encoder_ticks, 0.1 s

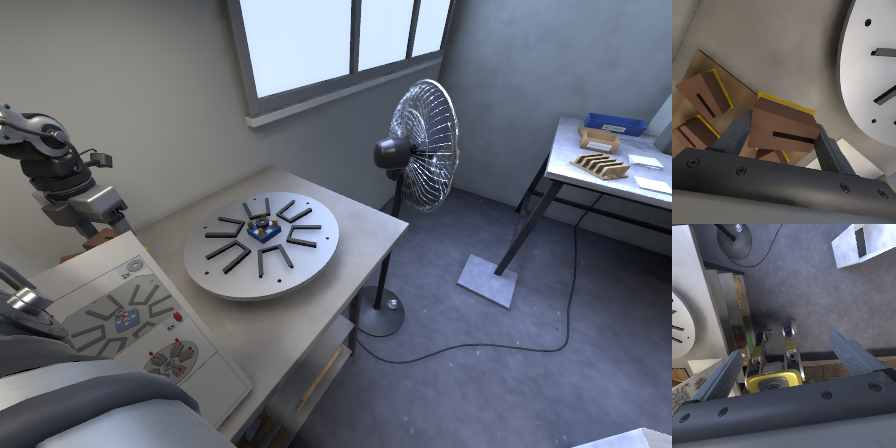R joints 149 32 -117 93 -42 98 -128, 375 -149 1286, 0 0 -100, 0 -100 0, 110. L joints 9 129 -57 102 -48 48 -12, 217 587 1006, -1 0 -100, 31 -95 0, 73. Torso joints 468. Base. Head 28 41. Camera 115 40 1350, 67 36 -65, 47 -88 0
3745,2414,719,3111,1569,3158,597,110,2155,3521,1394,3203,1507,2598,1915,73,468,0,0,2048,2368,2510

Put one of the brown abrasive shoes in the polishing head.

3745,2415,719,3112,1569,3158,597,110,2030,3473,1580,3144,1485,2635,2022,63,468,0,0,2048,2367,2509
